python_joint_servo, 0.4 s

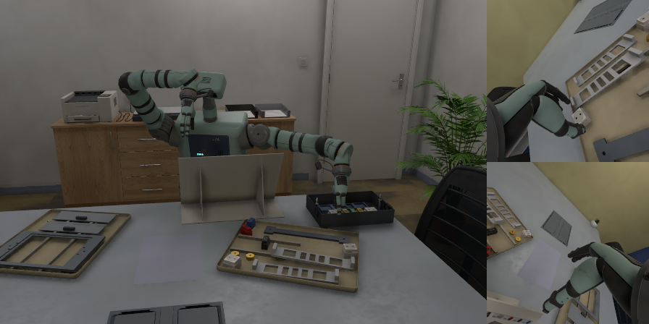R joints 155 49 -91 97 -109 101 -132, 486 4 384, 0 0 -100, 100 0 0, 81, tips 13 -10 103, 18 89 104, 3 90 105. L joints 47 86 -14 75 104 -78 27, 598 547 151, 0 -1 -100, -100 -8 0, 30, tips 13 -10 105, 13 -68 106, 5 -36 62. Torso joints 124. Base. Camera 1909 396 742, -94 -13 -31, -13 99 0
right.servo_j([2.697, 0.855, -1.583, 1.692, -1.906, 1.771, -2.305])
right.gripper.move(0.081)
right.move_thumb(0.013, -0.010, 0.103)
right.move_index(0.018, 0.089, 0.104)
right.move_middle(0.003, 0.090, 0.105)
left.servo_j([0.825, 1.506, -0.252, 1.312, 1.817, -1.360, 0.464])
left.gripper.move(0.030)
left.move_thumb(0.013, -0.010, 0.105)
left.move_index(0.013, -0.068, 0.106)
left.move_middle(0.005, -0.036, 0.062)
torso.move(0.124)
base.move(0.000, 0.000, 0.000)

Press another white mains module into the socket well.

right.servo_j([2.700, 0.858, -1.581, 1.696, -1.905, 1.773, -2.304])
left.servo_j([1.079, 1.266, -0.319, 0.847, 1.687, -1.341, 0.144])
left.gripper.move(0.031)
left.move_thumb(0.013, -0.009, 0.105)
left.move_index(0.013, -0.070, 0.106)
